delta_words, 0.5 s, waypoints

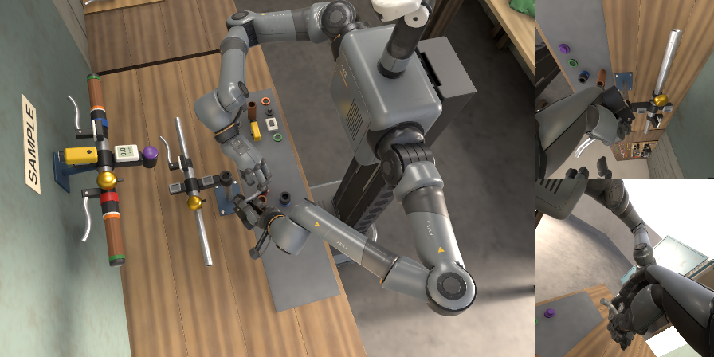R 1 993 443, 17 93 -33, 63 -36 -69, 35, tips 17 21 124, 26 73 125, 6 73 125, -13 40 67. L -48 1053 404, -74 4 67, -20 -97 -16, 0, tips 17 -45 121, 24 -56 124, 6 -50 123, -14 -43 57. Base. Camera 2210, 3 91 41, 100 -3 0

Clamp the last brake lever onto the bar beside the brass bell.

R right 7 ccw 2 tipright 1 open 1t500500500i500500500r500500500 L right 0 tipaway 0 open 1t500494498i500505498m500504498r500500500 B500500500
